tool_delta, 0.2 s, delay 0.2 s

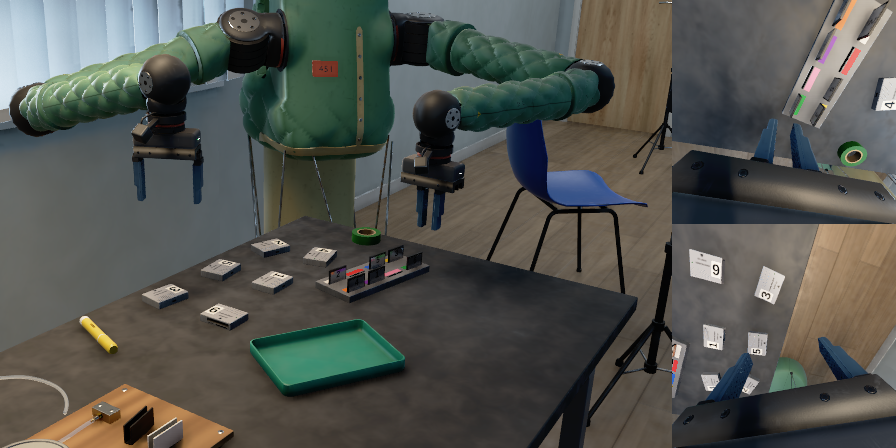R -289 449 1396, 0 100 1, -100 0 8, 92. L 193 506 1455, 0 100 1, -82 0 57, 20. Camera 615, 1 33 94, 100 -3 0

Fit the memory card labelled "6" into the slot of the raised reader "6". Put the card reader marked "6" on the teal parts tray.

R572432543500501527493 L514519538501501521500
